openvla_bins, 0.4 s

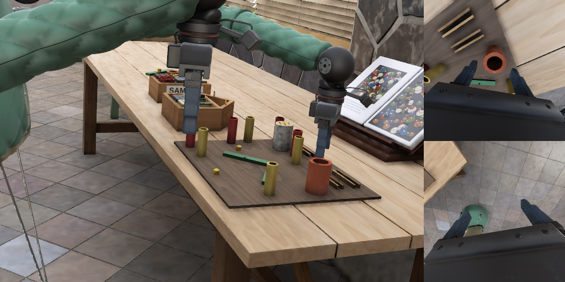R -33 -41 897, -9 95 30, -1 30 -95, 110. L 275 18 1373, -9 95 30, -35 25 -90, 73. Camera 1310, 9 -95 -30

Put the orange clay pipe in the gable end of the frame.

128 128 128 128 128 128 255 126 147 134 128 128 128 168
